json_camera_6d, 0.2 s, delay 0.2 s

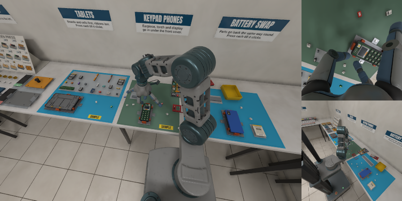R -48 -5 767, 0 59 81, -45 72 -53, 19, tips 0 -19 158, 124 0 138, 0 19 157, -124 0 138. Base. Camera 693, 0 -59 -81
{"arm": {"position": [-0.048, -0.005, 0.767], "rotation": [0.892, 0.366, -0.266, -0.453, 0.719, -0.527], "gripper": 0.019, "thumb": [0.000, -0.019, 0.158], "index": [0.124, 0.000, 0.138], "middle": [0.000, 0.019, 0.157], "ring": [-0.124, 0.000, 0.138]}, "base": [0.000, 0.000, 0.000]}

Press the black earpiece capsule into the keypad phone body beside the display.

{"arm": {"position": [-0.071, -0.036, 0.791], "rotation": [0.715, 0.563, -0.413, -0.699, 0.576, -0.424], "gripper": 0.019, "thumb": [0.000, -0.020, 0.157], "index": [0.123, 0.000, 0.138], "middle": [0.000, 0.020, 0.157], "ring": [-0.125, 0.000, 0.138]}, "base": [0.000, 0.000, 0.000]}
